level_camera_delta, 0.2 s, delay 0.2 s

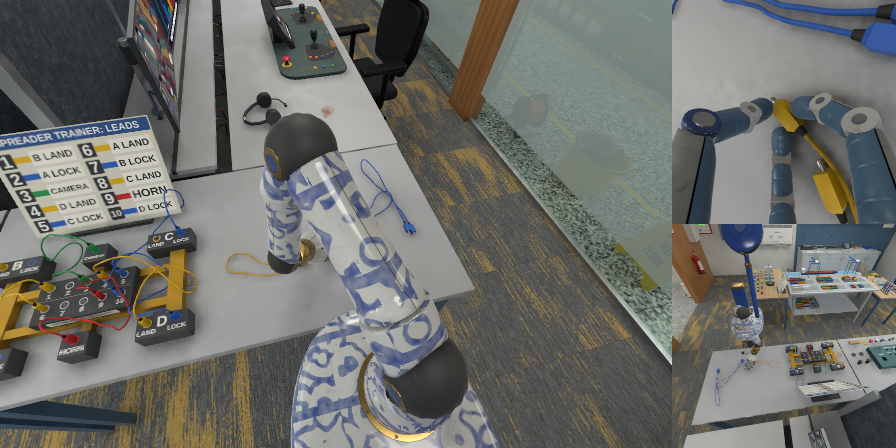R -22 769 482, 36 71 60, -38 70 -60, 20, tips 0 -19 147, 17 6 146, -16 7 145. Base. Camera 1585, 0 81 58, 100 0 0

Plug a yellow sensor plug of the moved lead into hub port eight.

R501503501500500500486t500510500i493500501m506500501 B500500500
